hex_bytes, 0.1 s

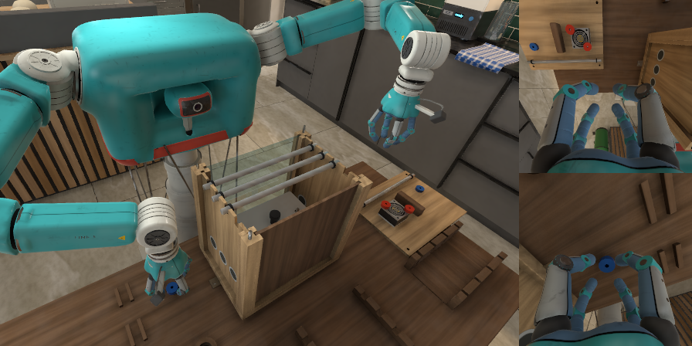R -155 635 330, 0 100 0, -77 0 64, 42, tips 0 -28 123, 27 0 123, 0 28 123, -27 0 123. L 342 393 600, -1 100 -1, -20 -1 -98, 32, tips 0 23 123, 22 0 123, 0 -22 123, -22 0 123. Base. Camera 650, 5 66 75, 100 -7 0

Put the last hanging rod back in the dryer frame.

800800800800800800AA580080080080080080080080080080080080089376B8D8800800800BF0800800800800800800800800800800800800800800800
